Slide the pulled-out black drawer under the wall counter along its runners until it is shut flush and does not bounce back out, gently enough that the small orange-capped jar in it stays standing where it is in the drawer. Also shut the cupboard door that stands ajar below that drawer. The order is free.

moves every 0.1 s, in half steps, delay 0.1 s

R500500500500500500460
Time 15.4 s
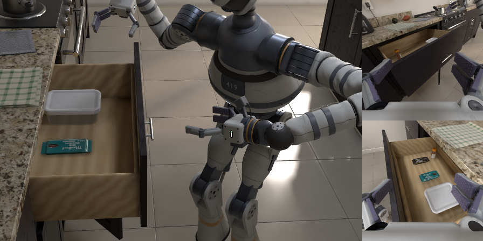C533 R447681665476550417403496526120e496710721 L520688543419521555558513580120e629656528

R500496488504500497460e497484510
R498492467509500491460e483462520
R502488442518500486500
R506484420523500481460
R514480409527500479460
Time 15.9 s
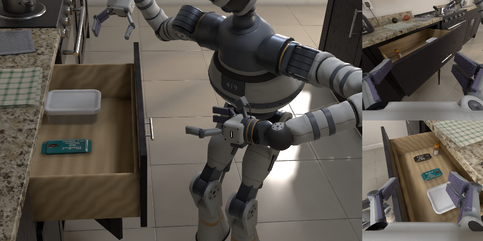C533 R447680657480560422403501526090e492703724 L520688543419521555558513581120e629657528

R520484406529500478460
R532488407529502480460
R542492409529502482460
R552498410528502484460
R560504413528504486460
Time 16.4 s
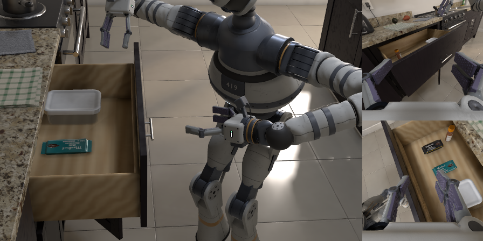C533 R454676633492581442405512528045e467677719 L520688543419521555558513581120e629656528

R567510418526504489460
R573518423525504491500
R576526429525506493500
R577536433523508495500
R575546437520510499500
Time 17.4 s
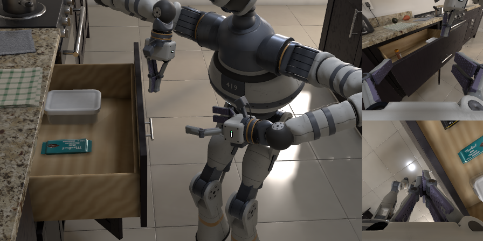C533 R488698600489598481412499547000e444644659 L520688543419521555558513581120e629656528

R512586473504516515500
R500568482503512510500
R497540490499508508500
hold
hold
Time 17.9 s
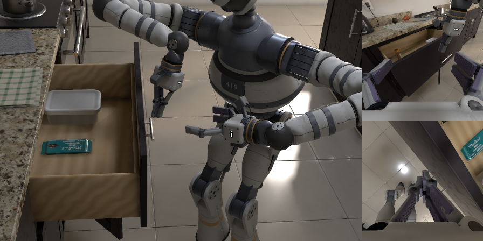C533 R490715594477596487418488557000e447648638 L520688543419521555558513580120e629656528

hold
hold
R488500498
R478502497
R470502496500502500500
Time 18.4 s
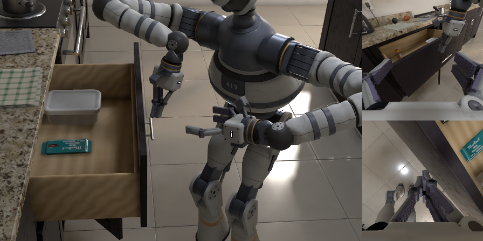C533 R489715594477596486418489557000e447648639 L520688543419521555558513580120e629656528

R468502496
R460500495500504502500
R450500496498508504500
R434500493497512508500
R426500492497514510500
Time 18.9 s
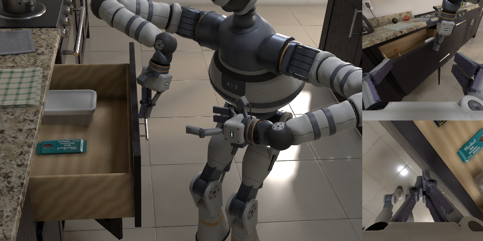C533 R479716593476596486421489560000e444650646 L520688543419520555558513580120e629656528

R420500492495516509500
R414500491495518509500
R408500492494518511500e492516533
R410500492494516511500
R410500492493516511500
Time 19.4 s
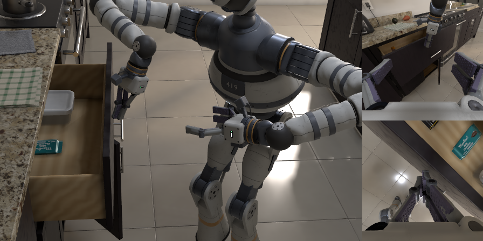C533 R458716591467593487430485570000e442652654 L520688543419521555558513581120e629656528

R410498492493518511500
R410498492493518511500
R410498490493516511500
R410500490491516509500
R412500491491516509500
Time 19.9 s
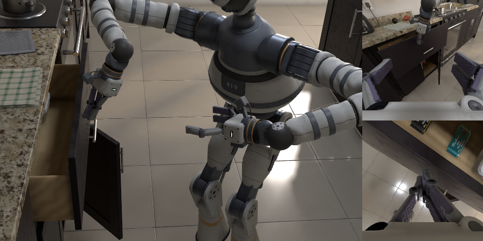C533 R436716588458590486442485580000e441655660 L520688543419521555558513580120e629656528

R418500493493514509500
R426500494493512509500
R436500494493512509500
R448500495495510507500
R458500497495506505500
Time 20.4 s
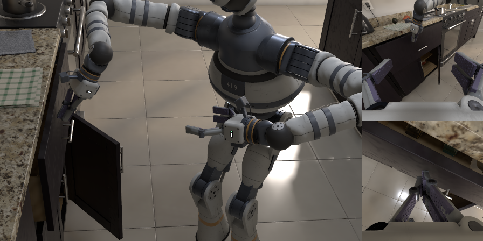C533 R418716586451586486452487587000e441657661 L520688543419521555558513581120e629656528

R466498498496504503500
R474498497498504504500
R480500495498504504500
R484500496
R486500498498502502500
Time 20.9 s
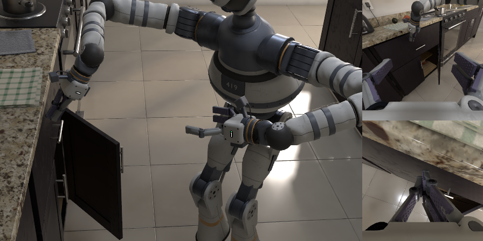C533 R411716586448584486456487589000e441657660 L520688543419521555558513580120e629656528

R488500498
hold
hold
hold
hold
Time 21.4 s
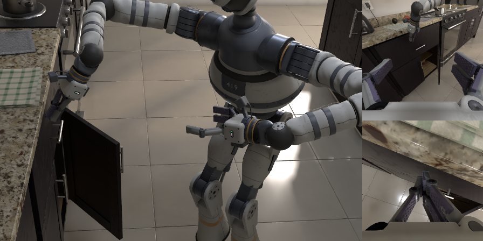C533 R411716586448584486456488589000e441657660 L520688543419520555558514580120e629656528

hold
R502514516502502500500
R518530535502504498500
R539548557505504495500
R553552571507506493500
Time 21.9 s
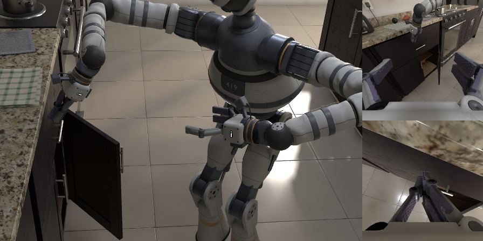C533 R413720590448585488458487590000e440658663 L520688543419521555558513580120e629656528

R558556580509506491500
R555558586509506491500e503528555
R555556588509506491500e505530555
R553554588507506491500
R551554589507506491500
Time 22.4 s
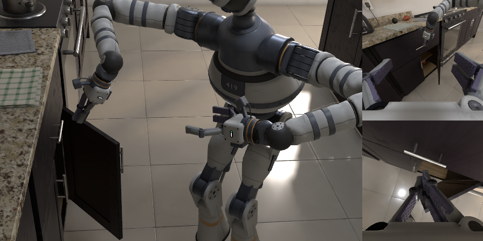C533 R427734611453588496461484591000e441664676 L520688543419521555558513580120e629656528

R547552589507504493500
R546554593509504493500
R544554592507506493500
R539556592505506493500
R533560591505504493500
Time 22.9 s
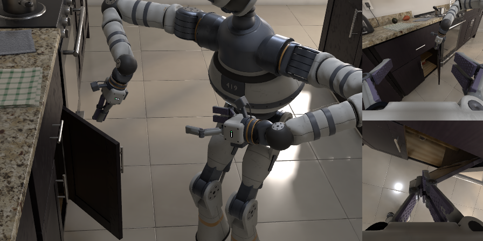C533 R439748634458591502464482591000e446671692 L520688543419520555558513580120e629657528

R527568588505504495500
R519574583504504497500
R507582569502502496500
R495588554500502498500
R490578533498502498500
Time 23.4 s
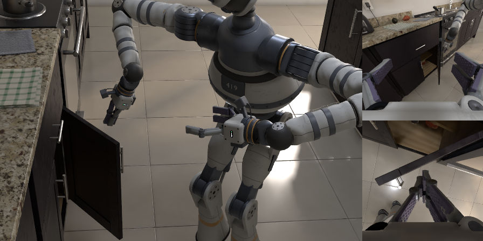C533 R444767655462592506466480592000e453675705 L520688543419521555558513580120e629657528

R490556513
R494530503
hold
hold
hold
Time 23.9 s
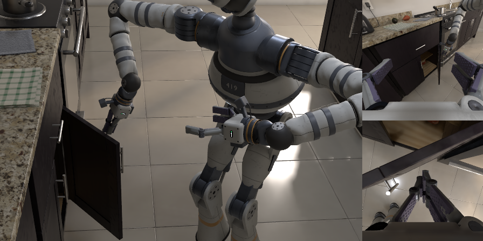C533 R442777658463593505466481592000e450676701 L520688543419521555558513580120e629657528

hold
R491500493
R484500484
R479500477498498502500
R475500473498498504500
R470498468495498505500
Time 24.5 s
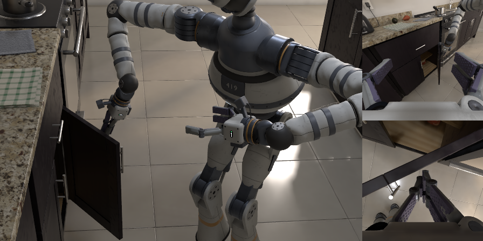C533 R439777655462592505466482592000e449676699 L520688543419521555558513580120e629657528

R465498461493498507500
R457500458493496509500
R451502457493494509500
R445500459493494511500
R442500462491496511500
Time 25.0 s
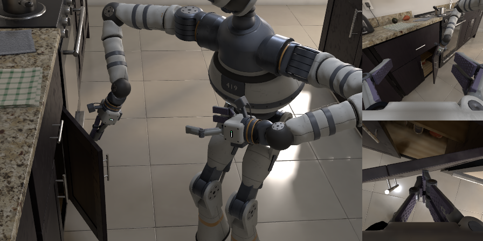C533 R429777646456590499464484592000e446676692 L520688543419521555558513580120e629657528

R440500466491496509500
R439500472491496509500
R443498476493496511500
R450500483493496509500
R457500488493496507500
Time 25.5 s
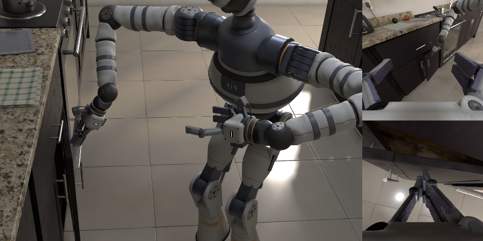C533 R414778637449585491462487592000e444677686 L520688543419521555558513580120e629657528

R465500491495496505500
R472500494498498504500
R478498495
R488498498498500502500
hold
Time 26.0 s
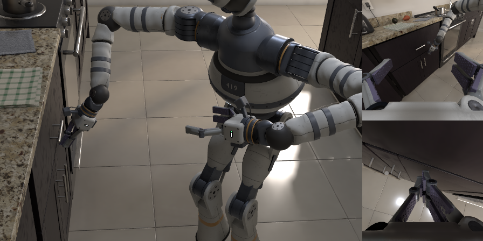C533 R405778635446583487461489591000e443677684 L520688543419521555558513580120e629657528

hold
R514498500502500500500
R536496503502500498540
R561494508501500494540
R575494510501500492540
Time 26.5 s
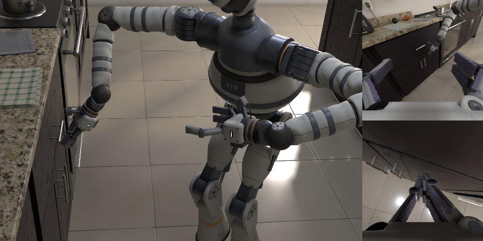C533 R409777635446583487460489591000e444677685 L520688543419521555558513580120e629657528

R584494509503500490540
R586494509503500490540
R588494509503500490540
R583494511503500490540
R568496507503500490540
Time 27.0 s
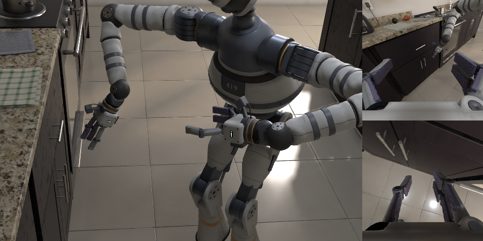C533 R429775637452587488460491591051e445677690 L520688543419520555558513580120e629657528

R548498506503500492540
R526500503501500496535
R510500501
hold
hold
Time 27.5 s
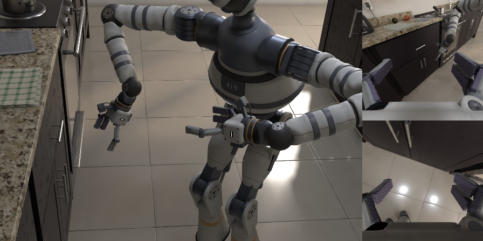C533 R440774639456589489459491591120e446677691 L520688543419521555558513580120e629657528

hold
hold
hold
hold
hold
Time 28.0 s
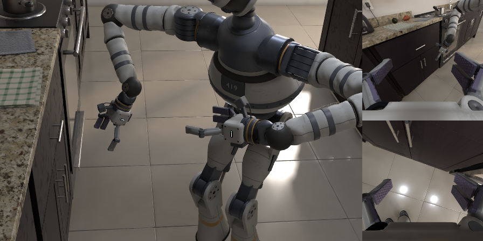C533 R440774638456589489459491591120e445677690 L520688543419521555558513580120e629657528

hold
hold
hold
hold
hold
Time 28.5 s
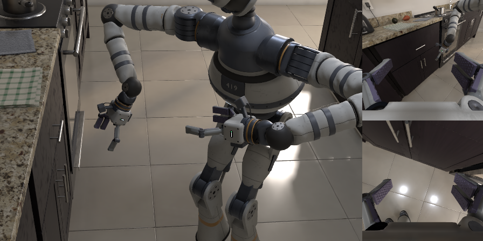C533 R440774638456589489459491591120e446677690 L520688543419521555558513580120e629657528

done
